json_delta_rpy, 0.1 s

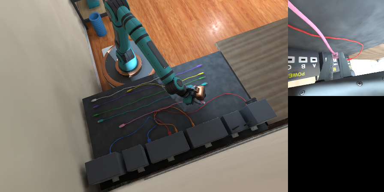R 604 567 74, 17 74 -65, -97 23 0, 15. Camera 1003 342 1133, -38 -11 -92, -3 99 -11

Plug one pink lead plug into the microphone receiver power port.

{"arm": {"position": {"x": 1.6, "y": 8.0, "z": -0.2}, "rotation": {"roll": -0.2, "pitch": 0.0, "yaw": -4.0}, "grip": 0.00}}
